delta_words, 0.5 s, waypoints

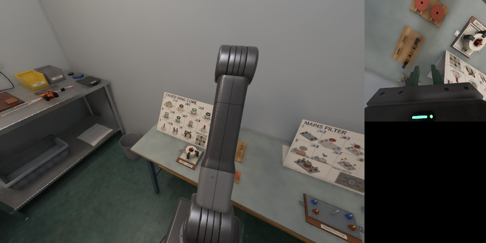R 275 597 654, 0 100 0, -99 0 -13, 30. Base. Camera 790, 0 64 77, 100 0 0

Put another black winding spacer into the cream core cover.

R right 82 down 40 away 41 cw 22 B500500500
